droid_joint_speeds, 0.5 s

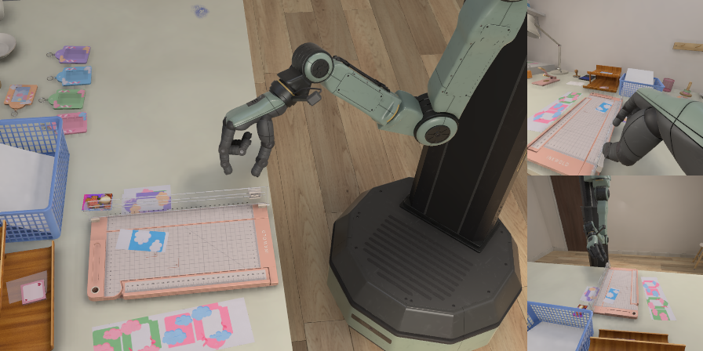R joints 46 4 124 25 -78 15, 536 -276 114, 49 25 -83, 68 -71 18, 22, tips 19 27 149, 20 85 150, 8 52 89, -13 48 80. Torso joints 518. Camera 1242 337 1173, -51 -40 -76, -63 78 1

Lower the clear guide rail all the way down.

[0.19, -0.03, -0.19, 0.37, -0.14, -0.03, 0.80, 0.000, 0.000, 0.000, 0.000, 0.000, 0.000, 0.000, 0.000, 0.000, 0.000, 0.000, 0.000, 0.000]
